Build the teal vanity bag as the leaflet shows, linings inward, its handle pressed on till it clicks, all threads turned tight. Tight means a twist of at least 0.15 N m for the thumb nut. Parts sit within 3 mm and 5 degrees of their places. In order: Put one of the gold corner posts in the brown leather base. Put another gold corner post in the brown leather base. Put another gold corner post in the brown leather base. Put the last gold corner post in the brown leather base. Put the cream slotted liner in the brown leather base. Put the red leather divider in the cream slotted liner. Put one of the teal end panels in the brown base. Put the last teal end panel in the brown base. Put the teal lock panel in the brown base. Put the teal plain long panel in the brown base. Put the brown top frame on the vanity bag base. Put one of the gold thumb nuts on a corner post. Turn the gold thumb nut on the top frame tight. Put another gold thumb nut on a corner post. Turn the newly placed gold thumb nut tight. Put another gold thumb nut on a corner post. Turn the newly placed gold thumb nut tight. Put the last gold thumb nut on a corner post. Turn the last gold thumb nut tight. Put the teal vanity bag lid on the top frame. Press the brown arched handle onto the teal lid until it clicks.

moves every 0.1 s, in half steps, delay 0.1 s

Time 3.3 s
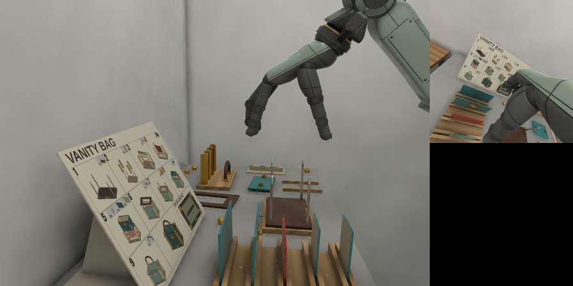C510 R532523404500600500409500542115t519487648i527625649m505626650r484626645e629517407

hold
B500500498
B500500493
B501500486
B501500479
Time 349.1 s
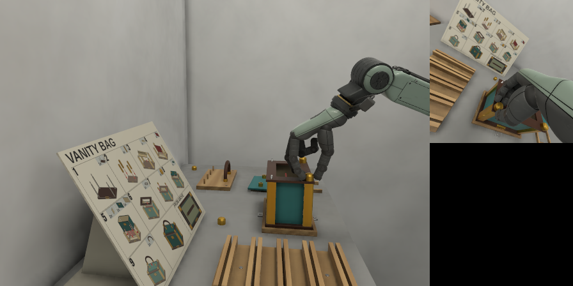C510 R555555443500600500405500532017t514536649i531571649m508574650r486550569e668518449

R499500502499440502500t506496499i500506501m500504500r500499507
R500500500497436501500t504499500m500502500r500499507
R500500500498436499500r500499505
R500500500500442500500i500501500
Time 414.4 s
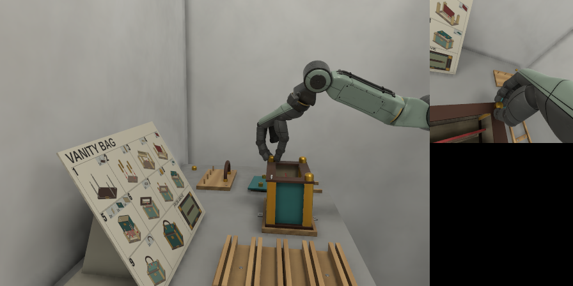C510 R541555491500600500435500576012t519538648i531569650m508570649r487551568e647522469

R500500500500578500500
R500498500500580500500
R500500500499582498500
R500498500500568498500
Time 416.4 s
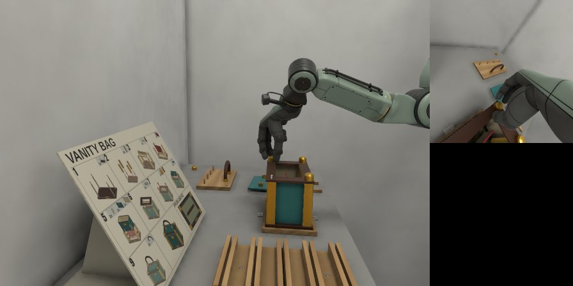C510 R541555491501600499464501593029t519531648i530579650m508580649r487549574e639519467

R500500500500428502500r500499504
R500500500500430502500r500500502
R500500500500432502500
R500500500500434502500
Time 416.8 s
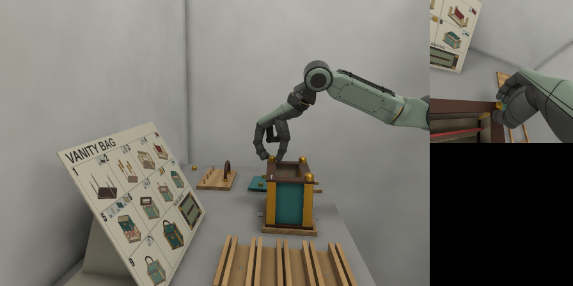C510 R541555491501600500416501554027t519533648i530579650m508580649r487548579e651523471

R502502500498436500500
R500500502498436500500
R498498501500436502500
R500500502500436502500
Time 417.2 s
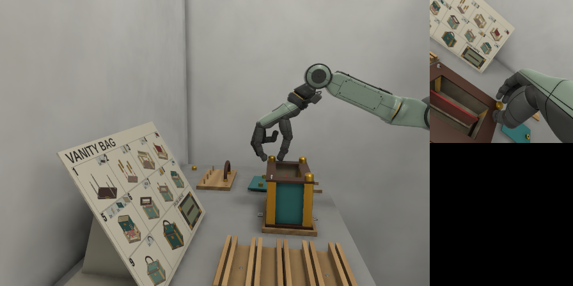C510 R541555491501600500401501513027t519533648i530580650m508580649r487548580e652523474

R502502500498434500500
R500500500499430498500
R500500502498428500500
R500500502498424500500
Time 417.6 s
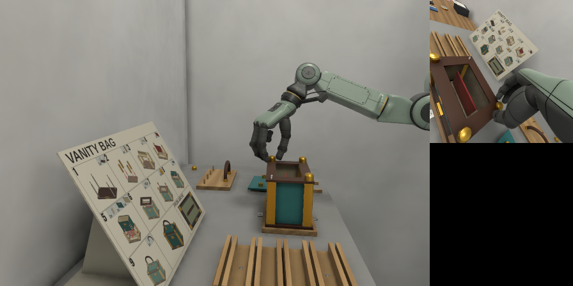C510 R541555491500600501410500455027t519533648i530580650m508580649r487548580e643520481

R500500500499422498500
R500498500500418498500
R500500500500414498500
R500498500499428498500
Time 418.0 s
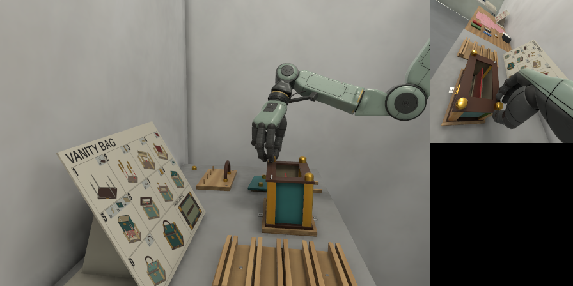C510 R541555491500600501446501416027t519533648i530580650m508580649r487548580e632515487

R500498500499464498500
hold
hold
hold
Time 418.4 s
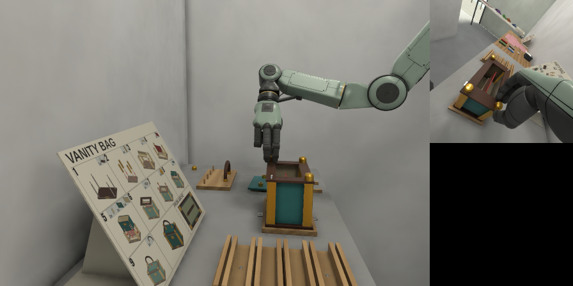C510 R541555491500600500476500403027t519533648i530580650m508580649r487548580e623509490

R500500500500500500500t500501500i500498500m500498500
Rt500503500i500496500m500496500
hold
Rt500503500i500496500m500496500
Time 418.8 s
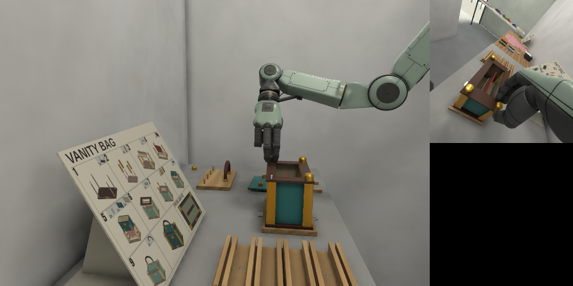C510 R541555491500600500476500403023t519535648i530577650m508577649r487548580e623509490

Rt500503500i500496500m500496500
Ri500496500m500496500
Rt500498500i500496500m500496500
Ri500496500m500496500
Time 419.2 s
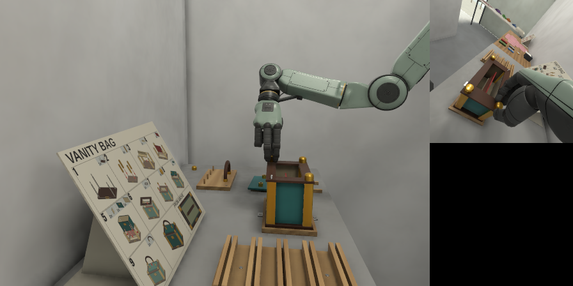C510 R541555491500600500476500403016t519537648i531573650m508573650r487548580e623509490

Rt500502500i500500499m500500499
Rt501510498i499498498m500498498r500500498
Rt502516496i499495498m500495497r500500496
Rt502516495i499493498m500493497
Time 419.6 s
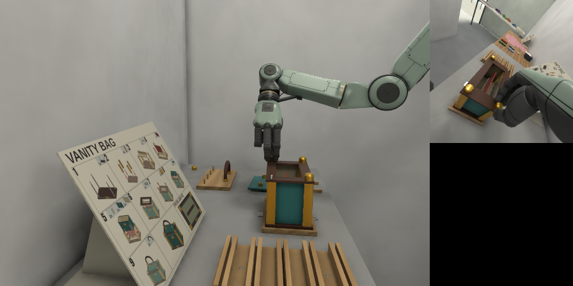C510 R541555491500600500476500403015t519538648i530572649m508572649r487549578e623509490

R498500500500518500500t501514496r500500496
R499500498500552500500i499493498r500500497
R500500498500576500500m499494498r500500497
R500500500500584500500r500501497
